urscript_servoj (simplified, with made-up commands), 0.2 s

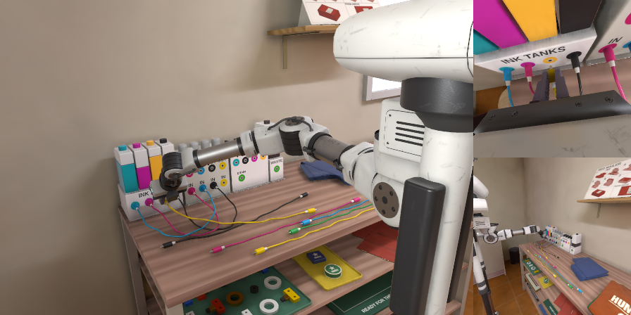R joints 13 96 -107 73 -121 59 74, 961 235 60, 67 0 -74, 1 -100 1, 13. Torso joints 619. Base. Camera -79 507 532, 84 -45 -31, -49 -87 -6
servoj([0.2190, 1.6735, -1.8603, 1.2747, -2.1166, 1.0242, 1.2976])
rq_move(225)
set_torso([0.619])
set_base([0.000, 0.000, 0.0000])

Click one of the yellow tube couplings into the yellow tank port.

servoj([0.2163, 1.6692, -1.8555, 1.2579, -2.1050, 1.0178, 1.2823])
rq_move(255)
set_base([0.000, 0.000, -0.0001])
